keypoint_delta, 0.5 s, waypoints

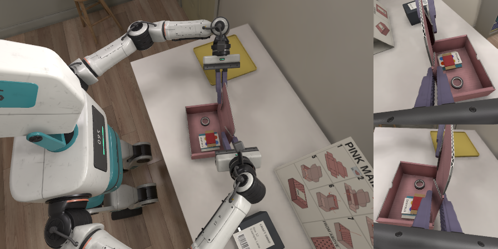R 120 714 245, -6 65 76, 100 -1 9, 16. L 108 714 391, 4 64 -76, -100 0 -5, 6. Base. Camera 863, -4 93 38, 100 4 0

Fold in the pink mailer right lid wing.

R509459453493514497569498493 L500500502506500499495500499 B500500500
